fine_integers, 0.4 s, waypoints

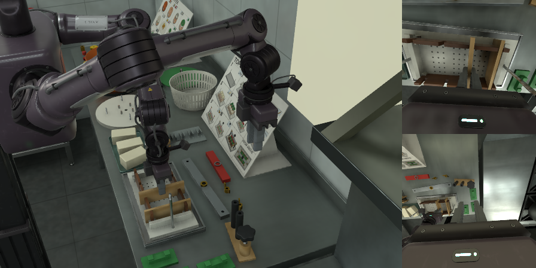R 526 -341 392, 0 1 -100, -1 -100 -1, 24. L 345 -90 87, 0 0 -100, -1 -100 0, 7. Base. Camera 124 -1076 1008, 28 77 -58, 94 -35 -2
52572,-34117,39212,-31355,126,26,2362,34475,-8995,8653,31386,-100,-57,669,0,0,0

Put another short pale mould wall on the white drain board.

52575,-34121,39208,-31360,125,25,2362,34423,-9046,7701,31377,-107,-66,0,-1,-2,1
